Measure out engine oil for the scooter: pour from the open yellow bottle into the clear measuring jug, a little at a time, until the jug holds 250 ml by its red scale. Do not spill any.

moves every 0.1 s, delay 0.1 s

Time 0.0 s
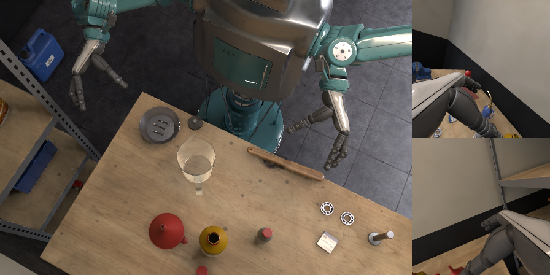C570 R431738362545551427414501448096t515488623i521606624m504606625e404769450 L556727325435547440431496572096t515512623i521394624m504394625e640706386

hold
R501502499500499501500 L501499500501501501500
R502504497499497502500 L503498500501502502500
R503507495498494504500 L507496500502503504500
R505511493497491506500 L510495500504505506500
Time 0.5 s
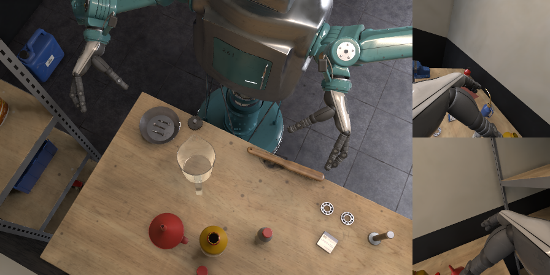C570 R431739361546551428416499445096t515488623i521606624m504606625e404769451 L557727325433546442433493574096t515512623i521394624m504394625e641708386

R506513492497491507500 L511494499505505507500
R505512492498491506500 L510495499505505507500
R504511492498491506500 L509495499504505506500
R505511493497492506500 L508495499504505506500
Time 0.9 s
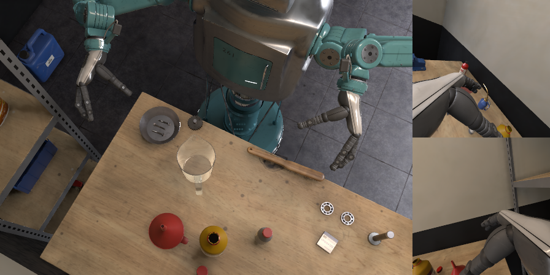C570 R434744358551554433425489435096t515488623i521606624m504606625e405774453 L561724325424543451440481578096t515512623i521394624m504394625e648721383

R506511493497492506500 L508496499504505506500
R505511492497491506500 L509496499504505506500
R505512492498491506500 L509496499504505507500
R505512492498491506500 L508496499504505507500
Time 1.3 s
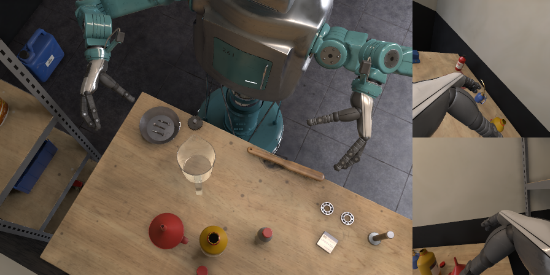C570 R436749355554556437435480426096t515488623i521606624m504606625e406777454 L564722325417538460448472581096t515512623i521394624m504394625e652733378

R506512492497491506500 L508496499505505506500
R505512492497491506500 L508497498505505506500
R505512492497491506500 L508498498504505507500
R506511492497491507500 L508498498504505507500
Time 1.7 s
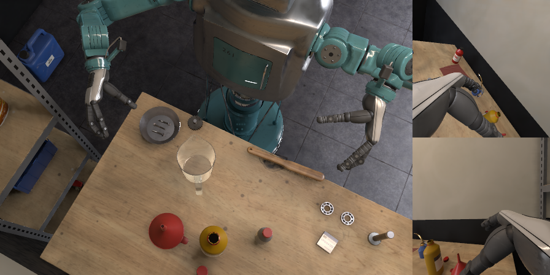C570 R439755352557558442448471419096t515488623i521606624m504606625e407780453 L568720325410531469458461582096t515512623i521394624m504394625e651745372

R506511492498491507500 L507499498505505506500
R505512492498491506500 L506500497505505506500
R505512492497491506500 L505501496504505506500
R505512492497491506500 L505502496504505506500
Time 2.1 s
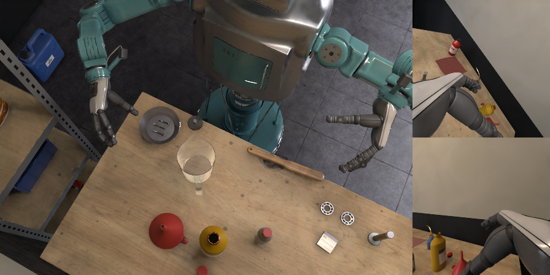C570 R441760348559562448463463415096t515488623i521606624m504606625e408783452 L570720324405524478469452582096t515512623i521394624m504394625e648755365

R506511492498491506500 L503504496505505506500
R506511492498491506500 L501507495504504505500
R506512492497491506500 L499509493504504505500
R505512492497491507500 L498511493504504505500
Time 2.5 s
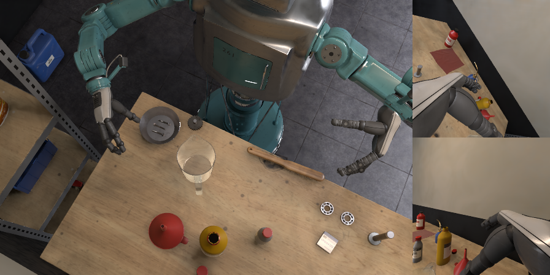C570 R444765345560565454479457412096t515488623i521606624m504606625e409785448 L571722323402517486479445581096t515512623i521394624m504394625e645764361

R505511492497491507500 L496513493503503503500
R506511492497491506500 L494515492502501502500
R506512492498491506500 L492516492502501501500
R505512492498491507500 L491517492502501501500
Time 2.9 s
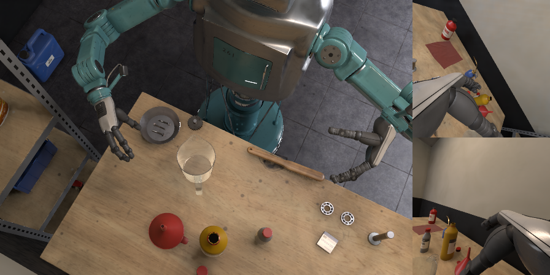C570 R446770342559569459495452412096t515488623i521606624m504606625e411787444 L569727319401513490484441579096t515512623i521394624m504394625e641771358

R506511492497491507500 L490518491501500499500
R506511492497491506500 L488520491500499498500
R506511493498491506500 L486521492500498497500
R506512492498491506500 L485521492499498497500
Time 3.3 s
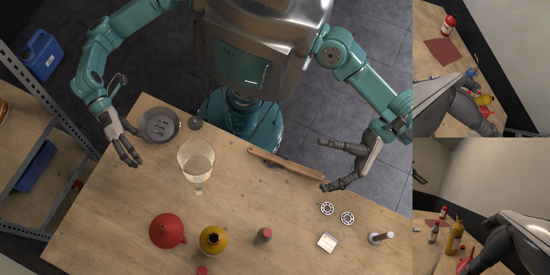C570 R449775339558573464512449415096t515488623i521606624m504606625e414789439 L565736316402514490483440578096t515512623i521394624m504394625e639777358

R506513492497491506500 L486521491499497496500
R506513492497491507500 L485521492499496495500
R506514492498491507500 L484521493498496495500
R506515493498491506500 L484520493497496495500
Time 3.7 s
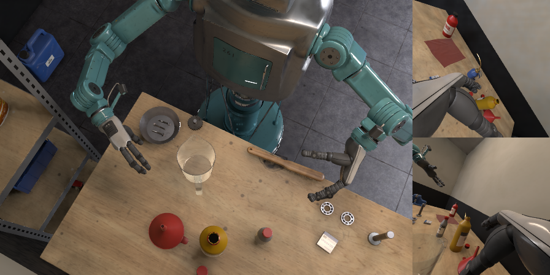C570 R451781335555577469528447420096t515488623i521606624m504606625e417790433 L558745312403520485476442578096t515512623i521394624m504394625e638779358

R506516492497491506500 L484520492498496495500
R506518492497491507500 L484520493498496494500
R506521492497491507500 L484520493497496494500
R506522492498492506500 L484520493497495494500
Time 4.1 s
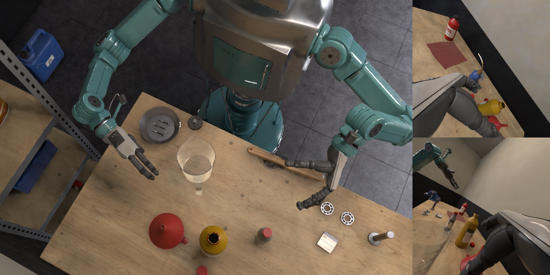C570 R454789332551581473544448427096t515488623i521606624m504606625e420790427 L551754308406528479467448578096t515512623i521394624m504394625e638777357

R506523493498492506500 L483520493497495494500
R505524493498492506500 L483521493497495494500
R506525493498491506500 L483521493497495494500
R506525493497491506500 L483520493497495493500
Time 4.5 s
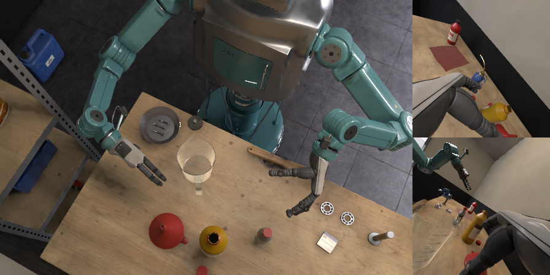C570 R456799329547585476557450435096t515488623i521606624m504606625e424792422 L544763305411535471456455578096t515512623i521394624m504394625e633778353

R506528492497491507500 L478525491496494491500
R506532491497491508500 L471533489494492489500
R506529492498492506500 L466538488493490487500
R504522495499494504500 L464539488493490486500e455509483
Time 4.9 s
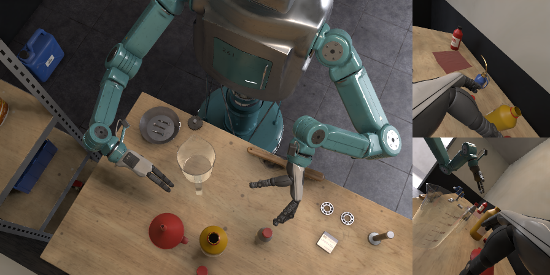C570 R459812326542588478570453446096t515488623i521606624m504606625e429792416 L534776300421545459443468575096t515512623i521394624m504394625e620784347

R502512497499496503500 L466535490494491487500e466484479
L473529492494492489500e476465477
L479526493495493491500e476462480
L481526493496494491500e471470485
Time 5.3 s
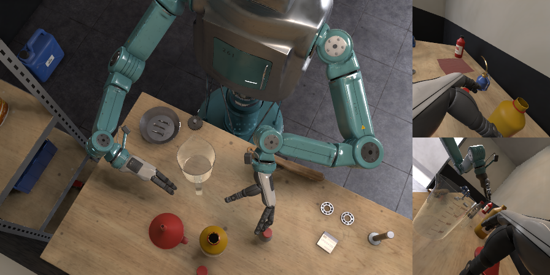C570 R460816325540589479574455451096t515488623i521606624m504606625e432792413 L521790295436553445429486569096t515512623i521394624m504394625e605780338

R500500500 L481525493496494491500e466479489
L483520494497495492500e469488493
L488513496498497495500e477494497
L494507498499498497500e487497499
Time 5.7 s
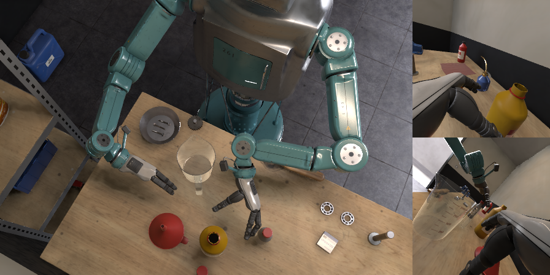C570 R460816325540589479574455450096t515488623i521606624m504606625e432792413 L514799292447557437423498564096t515512623i521394624m504394625e592770333

L498503500e495498499
hold
hold
L500501499
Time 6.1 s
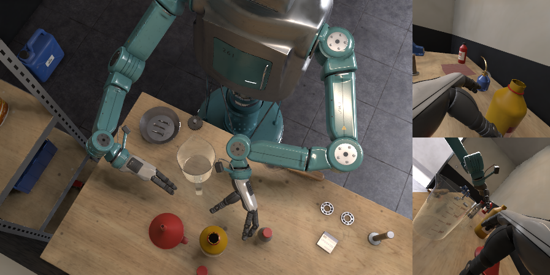C570 R460816325540589479574455450096t515488623i521606624m504606625e432792413 L513801291449557436422500563096t515512623i521394624m504394625e588769332

L499504497500502500500
L497509494500504500500e503498500
L493515489500506500500e501495499
L490519484500507500500e498494499
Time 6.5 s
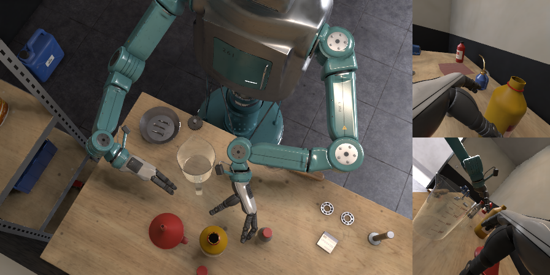C570 R460816325540589479574455450096t515488623i521606624m504606625e432792413 L512803289446557438424500566096t515512623i521394624m504394625e589769332

L486519482500505500500e492497499
L485518483500503500500e486500500
L484517484e483502501
L485515485e482503502
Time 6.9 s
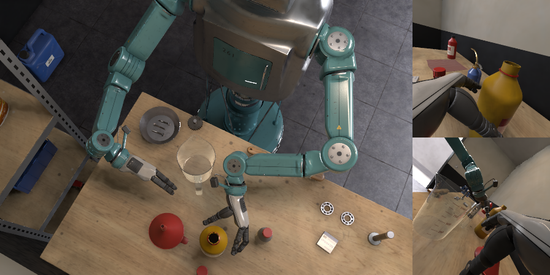C570 R460816325540589479574455450096t515488623i521606624m504606625e432792413 L506812282443557442429500570096t515512623i521394624m504394625e585768332

L489512489e485502501
L493507493e490499500
R500500500 L496503497
hold
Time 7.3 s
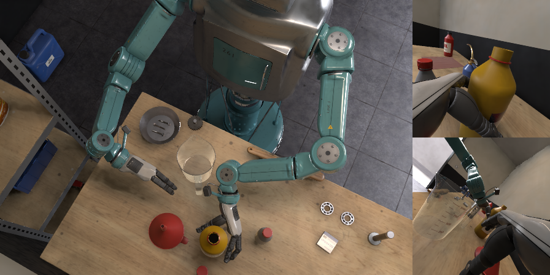C570 R460816325540589479574455450096t515488623i521606624m504606625e432792413 L502816278442557442429500570096t515513623i521394624m504394625e579768332

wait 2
Li500505501m500505500
hold
Li500505501m500505500
Li500506500m500505500
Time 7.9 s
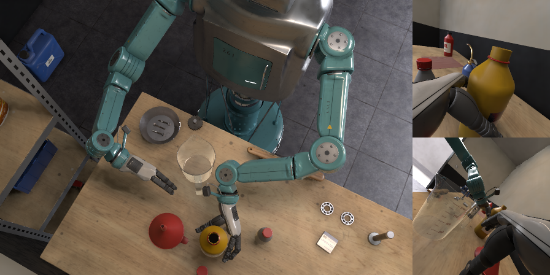C570 R460816325540589479574455450096t515488623i521606624m504606625e432792413 L501816278443557442429500570096t515512623i521399625m504398625e578768332

Lm500505500
Li500504500m500505500
Li500504500m500505500
Li500505500m500505500
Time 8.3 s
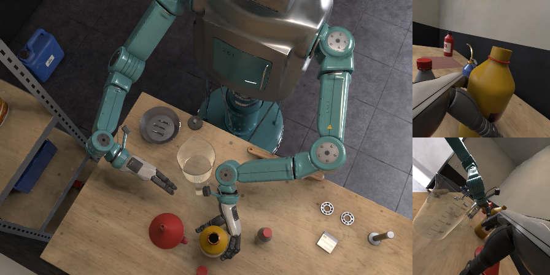C570 R460816325540589479574455450096t515488623i521606624m504606625e432792413 L501816278443557442429500570094t515513623i521405625m504403625e578768332

Lm500505500
Li500504500m500505500
Li500505500m500505500
Li500505500m500505500
